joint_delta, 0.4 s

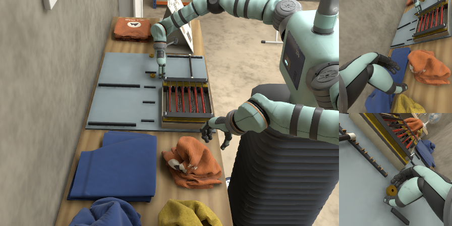R joints 82 54 -122 47 -27 74 42, 543 -344 25, 0 -1 -100, 0 100 -1, 33, tips 13 16 104, 20 62 106, 5 62 105. L joints 63 114 -59 127 127 -47 -1, 393 326 255, 0 0 -100, -76 65 0, 35, tips 13 -15 105, 20 -62 106, 5 -63 106. Torso joints 259. Base. Camera 563 979 927, -4 -75 -66, -100 1 5

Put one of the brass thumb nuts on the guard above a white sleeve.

R501500500501500500501490t500505500i500494500m500496500 L500500500500500500500501t500500500i500500500 B500500500
